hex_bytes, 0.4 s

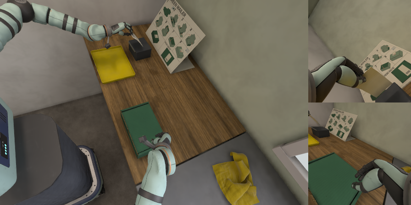R 97 646 213, -36 88 32, 79 10 61, 13, tips 12 27 105, 18 52 105, 3 52 105. L -51 592 802, 68 64 37, -56 77 -30, 0, tips 13 -36 104, 18 -44 105, 4 -45 104. Base. Camera 1557, 12 85 51, 99 -14 0

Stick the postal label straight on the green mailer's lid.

77F84F7798897FA7F5D85800800800800800800800800800C6C91C68B8BD82180EFFF800800800800800800800800800800800800
